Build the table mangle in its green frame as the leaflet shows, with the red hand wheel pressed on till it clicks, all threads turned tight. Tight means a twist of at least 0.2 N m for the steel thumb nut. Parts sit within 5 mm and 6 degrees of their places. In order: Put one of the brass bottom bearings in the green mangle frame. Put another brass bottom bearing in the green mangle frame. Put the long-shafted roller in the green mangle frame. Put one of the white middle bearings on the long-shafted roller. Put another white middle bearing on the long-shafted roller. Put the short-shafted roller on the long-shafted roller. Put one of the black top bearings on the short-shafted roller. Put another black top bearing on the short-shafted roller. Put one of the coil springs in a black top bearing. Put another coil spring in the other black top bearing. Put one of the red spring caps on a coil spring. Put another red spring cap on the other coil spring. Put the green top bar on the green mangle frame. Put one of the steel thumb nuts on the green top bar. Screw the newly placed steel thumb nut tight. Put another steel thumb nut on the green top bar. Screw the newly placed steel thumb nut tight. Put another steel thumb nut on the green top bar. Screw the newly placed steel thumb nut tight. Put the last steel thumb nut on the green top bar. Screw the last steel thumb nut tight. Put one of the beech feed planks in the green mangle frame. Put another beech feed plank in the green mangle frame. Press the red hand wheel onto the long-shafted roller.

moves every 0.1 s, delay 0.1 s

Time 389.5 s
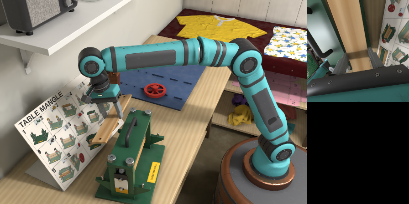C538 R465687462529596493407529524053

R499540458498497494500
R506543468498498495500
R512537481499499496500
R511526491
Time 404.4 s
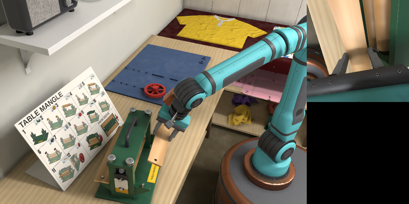C538 R509703455464593509409463520053

R478506461
R484507474
R491505488499500501500
hold
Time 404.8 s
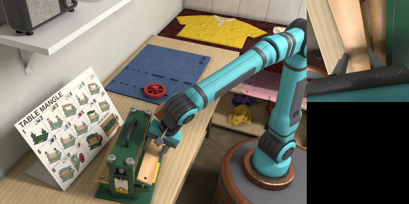C538 R502705442464593509409463520053

hold
hold
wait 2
R501498502
R502498503
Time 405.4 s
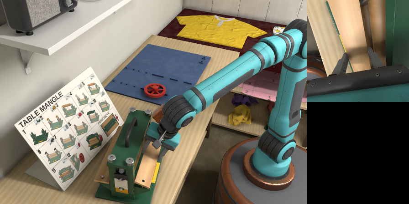C538 R501706440463593508409463520053

hold
hold
hold
R501503499500500499509
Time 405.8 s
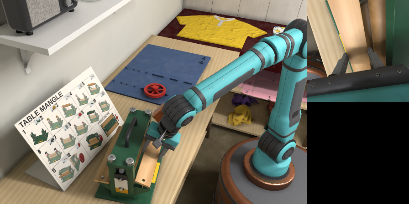C538 R501706441463593508409463520053

R502506499
R502507499499500498500
R501505500
R501504500
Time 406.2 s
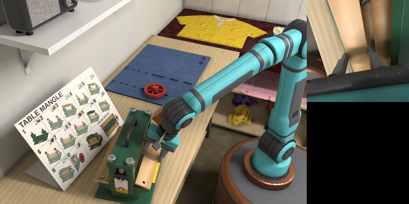C538 R502708441465593507409464520054

R500505500
R500506501
R498507501
R498509502
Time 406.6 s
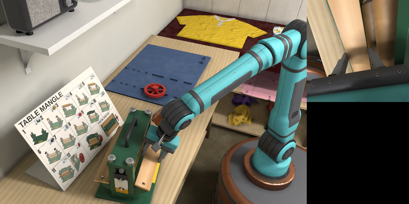C538 R501710440465593507409464520054

R497511502500500500510
R498511501
R499510501
hold
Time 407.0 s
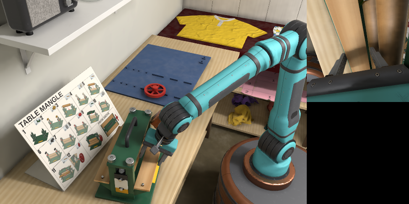C538 R500714441465594507409465520064

R501501501
hold
hold
R504489500
R508479499
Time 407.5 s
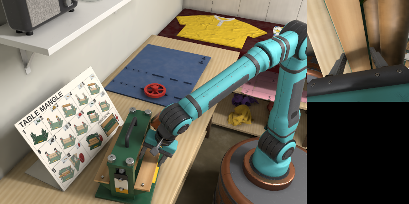C538 R500715441465593507409465520064

R513467498
R515464498
R517467503501499500500
R518474512503498500500
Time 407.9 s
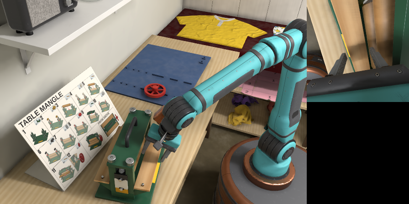C538 R504705440465593507409464520064

R522481528505496501500
R525486542507494501500
R527490555509492501500
R525493561511491501497
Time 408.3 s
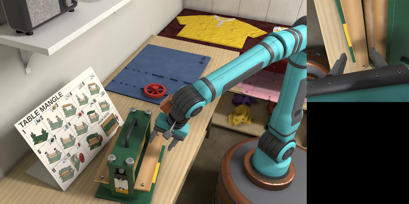C538 R510699448464593510408463514064

R521497565513490501500
R518498565514490501497
R515500567515489501500
R512500568515489500500
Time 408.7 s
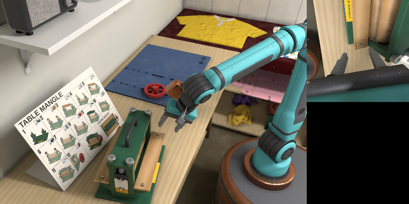C538 R518697470461590519408461498058

R508501568516489500500
R505501568516489499496
R502503568517489499500
R500503569517489499500
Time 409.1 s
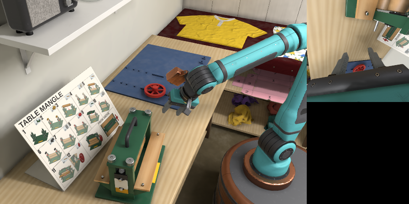C538 R521698497458585530410464475054

R497504569517489499500
R494504568517489498500
R492504567517490498500
R490506567517491497497
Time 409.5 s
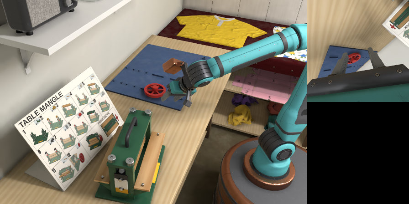C538 R520700518455580539414471459054

R487507567516491497500
R485507566516491497500
R483509565515492497500
R481511563514493498500
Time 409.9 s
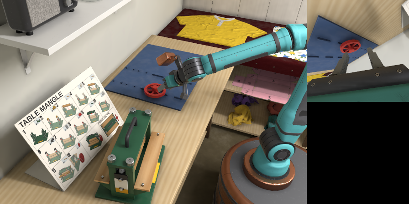C538 R515702542453573549418484444051

R480513559512494498500
R480514552511495498500
R484515539508496498500
R489514525506498499500
